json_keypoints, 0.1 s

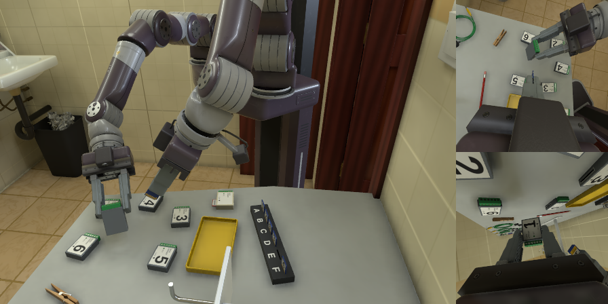R 547 324 83, 22 83 -52, -96 29 5, 39. L 470 398 153, 43 -36 -83, -62 -78 2, 1. Camera 595 857 487, -43 -74 -51, -85 52 -3
{"right": {"points": [519.9, 224.5, 144.8, 575.0, 315.1, 81.3, 518.3, 332.2, 84.3]}, "left": {"points": [418.5, 441.2, 252.1, 463.5, 390.2, 152.7, 476.5, 406.7, 152.4]}}

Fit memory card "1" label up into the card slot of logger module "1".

{"right": {"points": [527.0, 218.1, 143.5, 555.4, 317.0, 80.9, 537.4, 324.2, 87.6]}, "left": {"points": [429.7, 431.6, 249.8, 477.7, 378.1, 153.2, 492.0, 392.2, 154.6]}}
